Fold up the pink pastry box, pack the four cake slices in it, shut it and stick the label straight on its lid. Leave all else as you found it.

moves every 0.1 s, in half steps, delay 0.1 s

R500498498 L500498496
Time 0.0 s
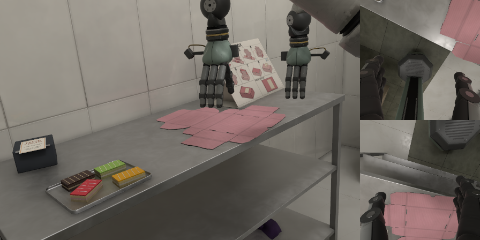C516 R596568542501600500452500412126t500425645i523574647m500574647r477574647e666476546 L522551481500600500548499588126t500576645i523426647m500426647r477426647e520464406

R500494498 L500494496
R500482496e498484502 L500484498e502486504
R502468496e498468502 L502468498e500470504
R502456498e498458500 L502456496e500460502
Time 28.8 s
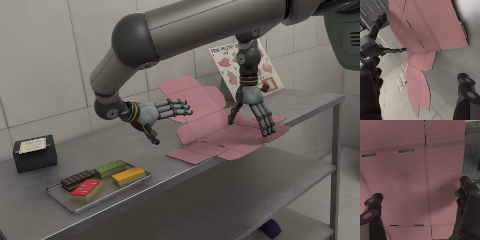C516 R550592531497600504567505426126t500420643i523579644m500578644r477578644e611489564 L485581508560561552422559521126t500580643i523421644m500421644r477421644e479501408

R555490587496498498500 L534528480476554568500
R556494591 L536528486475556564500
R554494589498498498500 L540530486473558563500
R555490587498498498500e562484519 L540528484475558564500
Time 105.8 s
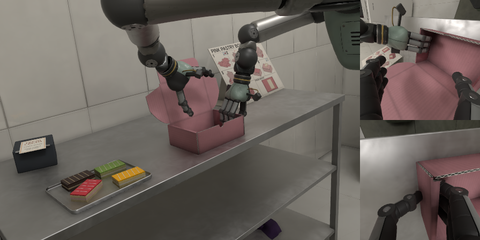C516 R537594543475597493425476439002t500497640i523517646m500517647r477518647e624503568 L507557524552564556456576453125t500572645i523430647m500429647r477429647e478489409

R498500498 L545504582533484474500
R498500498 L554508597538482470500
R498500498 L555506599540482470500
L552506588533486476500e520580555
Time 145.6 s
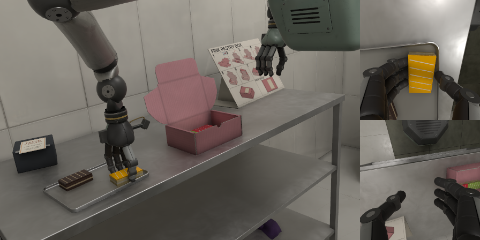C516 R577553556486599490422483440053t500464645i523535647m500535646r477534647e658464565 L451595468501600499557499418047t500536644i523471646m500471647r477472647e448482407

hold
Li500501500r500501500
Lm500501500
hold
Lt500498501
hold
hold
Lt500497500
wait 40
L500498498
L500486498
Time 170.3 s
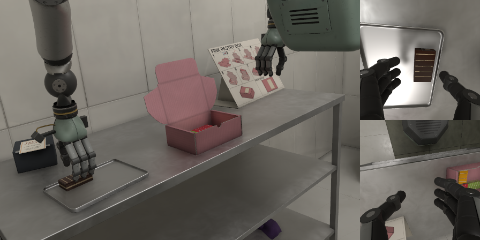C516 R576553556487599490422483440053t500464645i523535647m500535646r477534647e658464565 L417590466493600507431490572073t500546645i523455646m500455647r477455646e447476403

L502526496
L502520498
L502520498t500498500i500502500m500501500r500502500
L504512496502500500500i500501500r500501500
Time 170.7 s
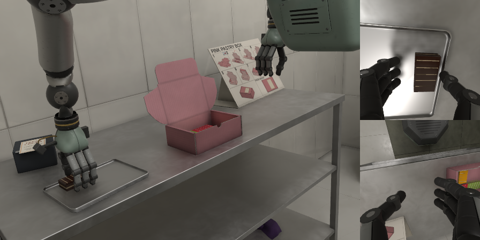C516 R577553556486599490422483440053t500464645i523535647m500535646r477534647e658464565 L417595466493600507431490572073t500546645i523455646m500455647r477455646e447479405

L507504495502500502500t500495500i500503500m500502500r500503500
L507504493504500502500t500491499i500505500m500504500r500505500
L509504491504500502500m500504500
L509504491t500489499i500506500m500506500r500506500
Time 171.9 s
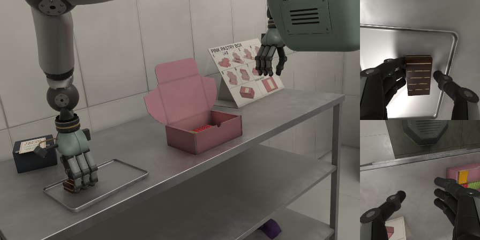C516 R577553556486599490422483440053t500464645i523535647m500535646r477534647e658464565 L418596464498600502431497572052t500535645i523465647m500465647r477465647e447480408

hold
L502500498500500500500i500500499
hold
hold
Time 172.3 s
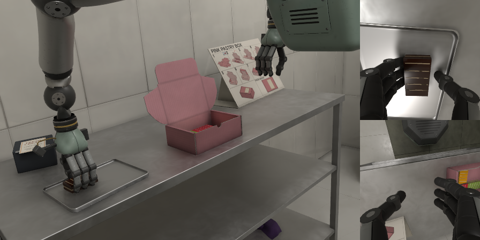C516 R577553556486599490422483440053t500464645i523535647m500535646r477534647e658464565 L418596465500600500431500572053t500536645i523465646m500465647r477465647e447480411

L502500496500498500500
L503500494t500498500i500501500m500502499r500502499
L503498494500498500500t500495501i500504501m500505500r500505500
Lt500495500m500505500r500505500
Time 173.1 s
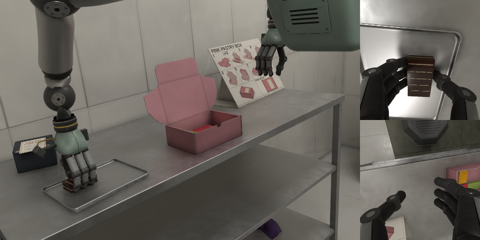C516 R576553556486599490422483440053t500464645i523535647m500535646r477534647e658464565 L419596464500600500430500571040t500530645i523471647m500472647r477472647e447480410

Li500501500m500501500r500501500
hold
Lt500497500i500502500
L502500498m500502500r500502500
hold
Li500502500
L502498498t500497500m500502500r500502500
L502490498
L502480498
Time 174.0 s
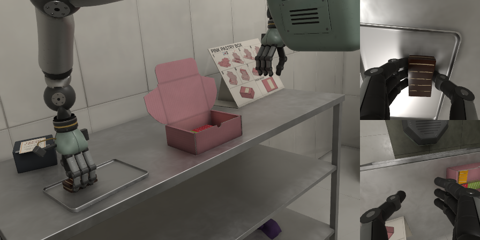C516 R576553556487599490422483440053t500464645i523535647m500535646r477534647e658464565 L419595464500600500430500571036t500527645i523473647m500474647r477474647e447480410

L500468500i500502500m500502500
L500458500
L502452500r500502500
L502452500
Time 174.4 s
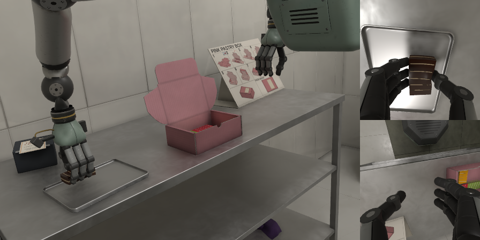C516 R576553556487599490422483440053t500464645i523535647m500535646r477534647e658464565 L419587464500600500430500571034t500527645i523474647m500475647r477475647e447476407

L502470498
hold
hold
hold
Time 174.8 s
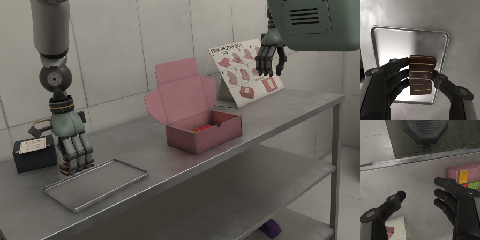C516 R576553556486599490422483440053t500464645i523535647m500535646r477534647e658464565 L419584464500600500430500571034t500527645i523474647m500475647r477476647e447474406

L528484515500486500500
L557472533500472500500
L576470543500466500500
L585474548500462500500
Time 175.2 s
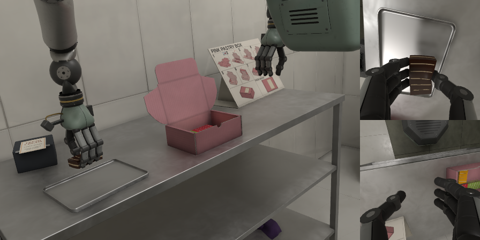C516 R576553556487599490422483440053t500464645i523535647m500535646r477534647e658464565 L429580470500600500419500558034t500527645i523474647m500475647r477476647e447474406

L587476550500460500500
L587478550498458500500e499492544
L585480550498458500500
L587480550500460500500
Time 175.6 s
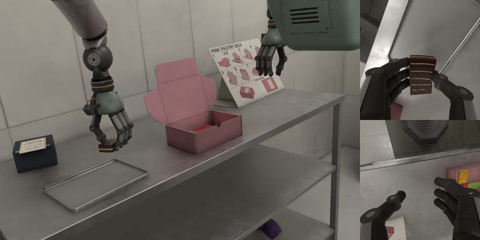C516 R576553556486599490422483440053t500464645i523535647m500535646r477534647e658464565 L448575481500600500405500531034t500527645i523474647m500475647r477476647e447473414

L587480550500460500500
L587480550500458500500
L587482550500458500500e511488568
L587484550500460500500e516478574
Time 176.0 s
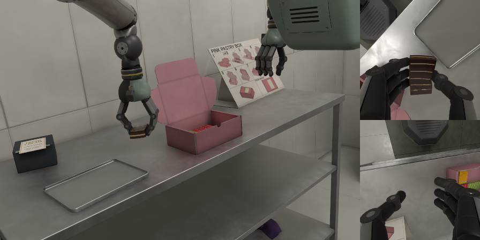C516 R577553556487599490422483440053t500464645i523535647m500535646r477534647e658464565 L467571493500600500400500500034t500527645i523474647m500475647r477476647e449472427

L587486552500460500500e521476579
L585490552500460500500e525480579
L585494552500458500500e531488582
L585500552502458500500e539486583
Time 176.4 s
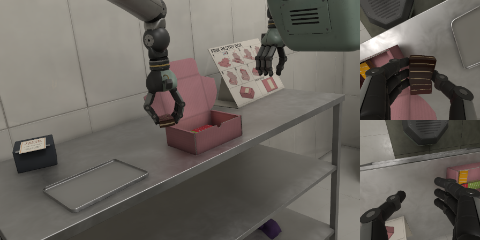C516 R577553556486599490422483440053t500464645i523535647m500535646r477534647e658464565 L486569505500600500405500470034t500527645i523474647m500475647r477476647e455468445

L583508552502460500500e545498584
L581512549500462500500e546518578
L575520547500462500500e543526569
L564524541502466500500
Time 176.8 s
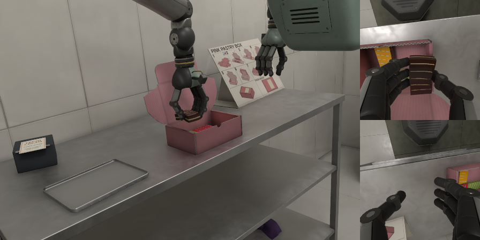C516 R577553556486599490422483440053t500464645i523535647m500535646r477534647e658464565 L504572516500600499417500444034t500527645i523474647m500475647r477476647e464470462

L536516524502480500500
L512506503
hold
L498496496
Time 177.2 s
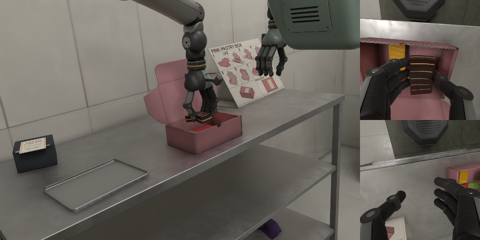C516 R577553556486599490422483440053t500464645i523535647m500535646r477534647e658464565 L509575519500600500423500436034t500527645i523474647m500475647r477476647e468473466

hold
hold
L498498498
hold
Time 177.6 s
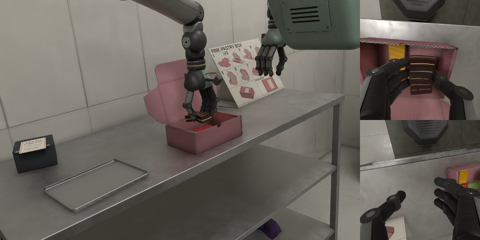C516 R577553556486599490422483440053t500464645i523535647m500535646r477534647e658464565 L508575520500600500423500437034t500527645i523474647m500475647r477476647e468472466

hold
hold
hold
hold
L500528498
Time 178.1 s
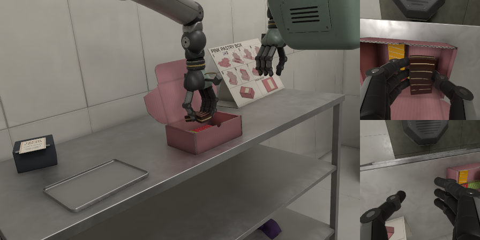C516 R577553556486599490422483440053t500464645i523535647m500535646r477534647e658464565 L508575520500600500423500437034t500527645i523474647m500475647r477476647e467472466

L498558496
L498570496
L498566496
L500552498
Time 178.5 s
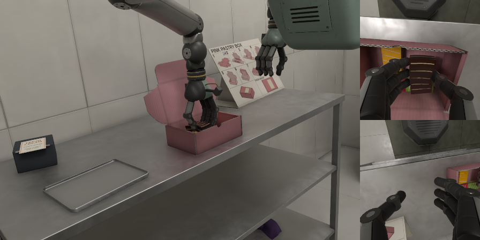C516 R577553556486599490422483440053t500464645i523535647m500535646r477534647e658464565 L508589519500600500423500437034t500527645i523474647m500475647r477476647e469481467

L500536498
L500528496
L500522496
L500512496t500501500i500499500m500499500r500498500
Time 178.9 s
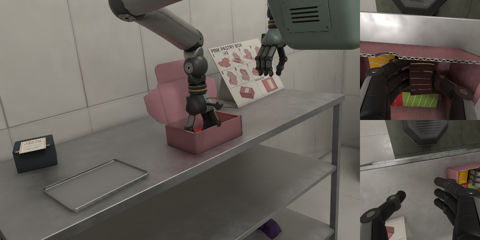C516 R577553556486599490422483440053t500464645i523535647m500535646r477534647e658464565 L508595519500600500423500436034t500527645i523474647m500475647r477476647e470486468

L498502498t500506500i500495500m500494500r500494500
Lt500509500i500492500m500491500r500491500
Li500492500r500492500
Li500495500
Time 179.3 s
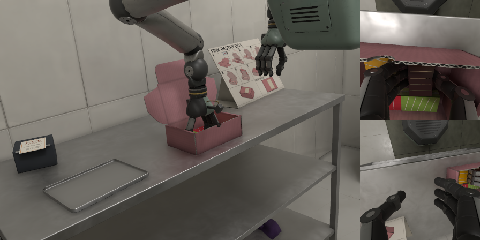C516 R577553556486599490422483440053t500464645i523535647m500535646r477534647e658464565 L508596519500600500423500436044t500532645i523469647m500469647r477470647e470486468

Lt500505500
Lt500504499
hold
hold
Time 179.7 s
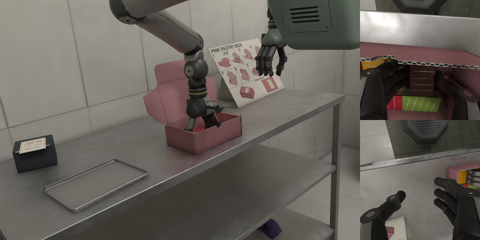C516 R577553556486599490422483440053t500464645i523535647m500535646r477534647e658464565 L508596519500600500423500436052t500536645i523466647m500467647r477467647e470486468

hold
hold
L500482498e501482506
L500464498t500501500i500499500m500499500r500498500e498470504
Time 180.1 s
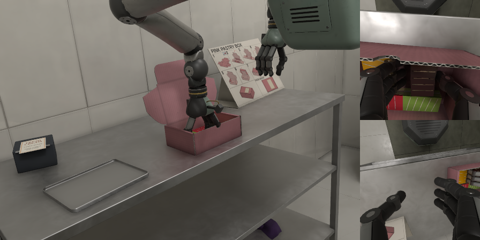C516 R577553556486599490422483440053t500464645i523535647m500535646r477534647e658464565 L508595519500600500423500437053t500537645i523466647m500466647r477467647e470485468

L500446496e494468499
L500432496t500499501i500502500m500502500r500502500
L496418496500498500500t500495501i500506500m500506500r500506500
L491410489t500491501i500509500m500509500r500510500
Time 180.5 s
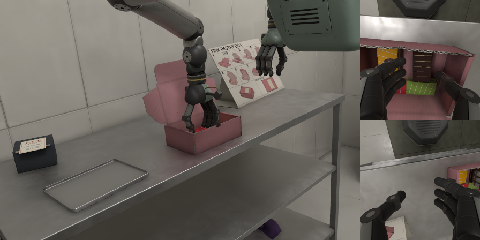C516 R577553556486599490422483440053t500464645i523535647m500535646r477534647e658464565 L508578519500600500423500436049t500536645i523469647m500469647r477469647e468476466

L477414475503500494500t500489500i500506500m500505500r500505500
L462422460507500489500t500494500i500506500m500506500r500506500
L451430448510500487500t500494500i500505500m500504500r500504500
L448434446510500487500t500497499i500502499m500502499r500502499e451464398
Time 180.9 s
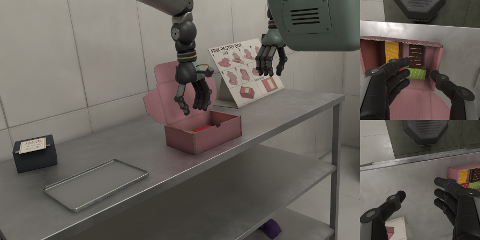C516 R577553556486599490422483440053t500464645i523535647m500535646r477534647e658464565 L500563512506600505423508436035t500528645i523475647m500475647r477475647e457467450

L447434448509500489500t500493498i500504499m500504499r500504499e459468397
L453438452509500489500t500498500i500501500m500501500r500501500
L473462471t500496499i500503500m500502500r500502500
L491488489t500501500i500499500m500500501r500500501
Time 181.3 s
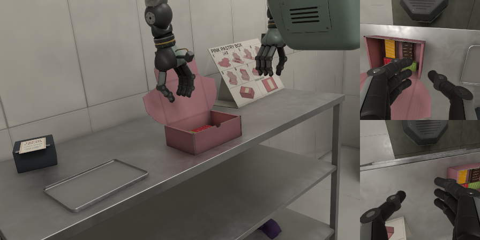C516 R577553556486599490422483440053t500464645i523535647m500535646r477534647e658464565 L491551503513598512424517437029t500524645i523478646m500477646r477477646e450462430

Lt500501500i500499500
Li500499500
hold
hold
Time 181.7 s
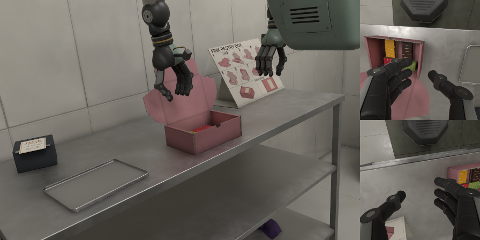C516 R577553556486599490422483440053t500464645i523535647m500535646r477534647e658464565 L491551503513599511424517437030t500524644i523477646m500477647r477477647e450462430

hold
L500498496
hold
hold
R477496506499480506500t500501500i500498500m500499500r500498500 L485496508508524497500t500499500i500501500m500503499r500503499
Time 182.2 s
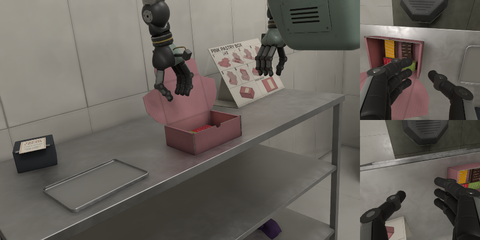C516 R577553556486599490422483440053t500464645i523535647m500535646r477534647e658464565 L491551503513599511424517437030t500525644i523477646m500477647r477477647e450462430

R452492515501462512500t500505500i500495500m500495500r500495500 L470494521515546494500t500500501i500500501m500502499r500502499
R442490518500454514500t500508500i500491500m500492500r500491500 L461492526517554494500t500496499i500502500m500504499r500504499
R441490520500454516500t500511500i500489500m500489500r500489500 L461492528517556494500t500500501i500501500m500501500r500501500
R445490520500454516500t500512500i500489500m500489500r500493500 L463492526517556494500t500499500r500499500e502494502
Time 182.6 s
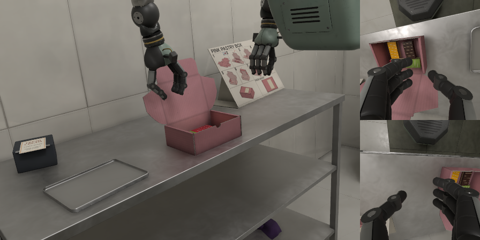C516 R567551559482597485443477421044t500468645i523529647m500530646r477529647e651463567 L484550508521597515409525467026t500523644i523478647m500480646r477480646e450463427

R448490518500454516500t500504500i500495500m500495500r500494500 L465492526519556494500t500494499i500504499m500502500r500502500e505492511
R446488518500454516500t500504500i500496500m500496500r500496500 L465490528519556494500t500499500i500501500m500500501r500500501
R446488518500456514500m500499500r500498500 L463490526519554494500t500497499i500502500m500502500r500502500
R443490520500456514500t500507498i500496499m500497499r500496499e441488509 L463490528519554494500t500501500m500499500r500499500
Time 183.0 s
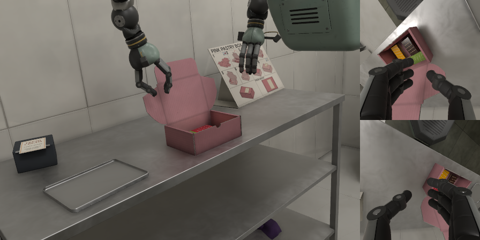C516 R554549564477595477476472407029t500476645i523521647m500522646r477521647e641462570 L476548514533593516406531511023t500521644i523480646m500481647r477480647e450461429

R443492520500454516500t500502500i500499500m500498500r500499500e437488507 L463492528517556494500
R443490520500454516500t500503500i500498500r500497500e431488504 L463490528517556496500t500501501r500499500
R445490520500454514500t500507498i500496499m500496499r500495499 L465490528519554496500
R446488518500454516500t500500501i500499500m500500501r500499500 L469492527519556494500i500499500
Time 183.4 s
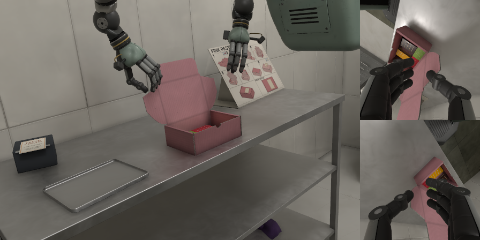C516 R541548568477592468513470405023t500479644i523519647m500520646r477519647e627459570 L468547521543590513420531552024t500521645i523481646m500480646r477480646e454459441

R446490516500456516500t500498501i500501500r500502500 L473498523517554494500t500499500i500501500m500502500r500501500
R446492518500454514500m500502501 L484508520514542498500t500498499m500501500
R448496516500456514500t500500501i500500501m500499500r500500501 L496522518510528499500t500493498i500504499m500503499r500503499
R455506505501466512500t500503499i500498500m500498499r500498500 L511534509t500497500i500502500m500502500r500502500
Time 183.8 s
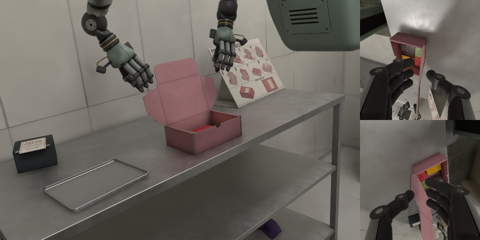C516 R529546573480589459547472416023t500479645i523519646m500520647r477520647e609458569 L463548526549587506445526579022t500521645i523481646m500481646r477480646e461459454

R467522492501478508500t500501500i500499500m500498500r500499500 L522540500502504500500t500496500i500504500m500504500r500504500
R478534481502488504500t500504500i500496500m500495500r500496500 L525538497t500497501i500504501m500504501r500504501
R489542477t500504500i500495500r500495500 L522530498m500504500r500504500
R494540479i500495500m500495500r500495500 L514516500t500496500i500505500m500505500r500505500
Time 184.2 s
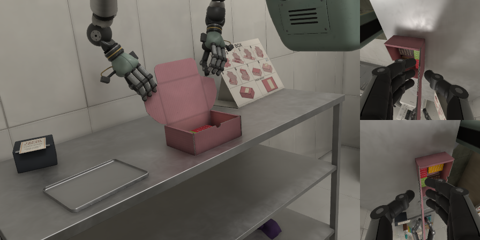C516 R522552571482588456561475424018t500482645i523517647m500517647r477517647e601461567 L467556527550586505448525582014t500516645i523485647m500485647r477484647e460463455

R496534481t500504500i500495500m500495500r500494500 Lt500496500i500506500m500505500r500505500
R497516490t500504500i500495500m500495500r500494500 Lt500495500i500506500m500505500r500505500
R499504494t500504501i500495500m500495500r500494500 Lt500496500i500505500m500505500r500505500
Rt500504501i500494500m500495500r500494500 Lt500496500i500501499m500505500r500505500
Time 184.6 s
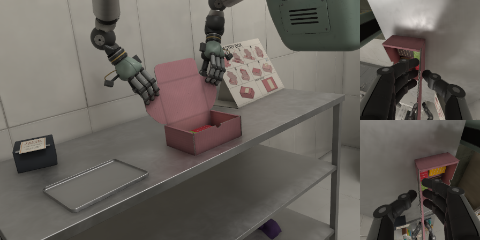C516 R521558568481588456560475424008t500486645i523511647m500511647r477510647e601464568 L468558528550587506448525582004t500512645i523491647m500490647r477489647e460464455

Rt500505500i500494500m500495500r500494500 Lt500495500m500505500r500505500
Rt500506500m500495500 Lt500498499i500503499m500501499r500501499
R502498498t500503498i500498499m500499499r500498499 Lt500493497i500506499m500504498r500503498
Rt500509496i500496498m500497498r500495498 Lt500487493i500509497m500507496r500506496
